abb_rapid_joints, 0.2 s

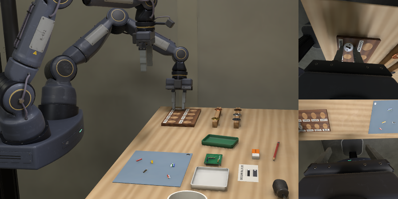R joints -46 38 -8 71 -11 84 41, 442 54 262, 0 0 -100, 0 -100 0, 110. L joints 38 44 22 75 -22 64 -106, 516 378 29, -2 -27 -96, 100 -7 0, 31. Torso joints 519. Camera 712 -1409 497, -17 96 -23, 98 17 -3
T_ROB_R: MoveAbsJ [-45.8,38.3,-8.1,71.2,-10.5,83.6,41.1], vmax, fine, tool0;
T_ROB_R: g_MoveTo 110.0;
T_ROB_L: MoveAbsJ [37.8,44.1,21.9,75.3,-22.1,63.6,-105.7], vmax, fine, tool0;
T_ROB_L: g_MoveTo 30.7;
Set_torso [519.3];

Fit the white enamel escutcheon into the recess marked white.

T_ROB_L: MoveAbsJ [37.8,44.4,21.8,75.3,-22.1,63.4,-105.8], vmax, fine, tool0;
T_ROB_L: g_MoveTo 21.3;
